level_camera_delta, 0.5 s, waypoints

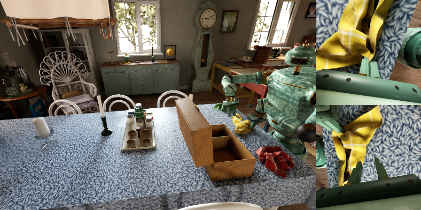R 564 608 1016, 13 95 -29, -96 5 -28, 34. L 679 657 919, -3 99 17, 100 1 10, 2. Base. Camera 683, -1 44 90, 100 3 0

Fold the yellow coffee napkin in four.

R519509492520529504500 L500501499516500501499 B500500500
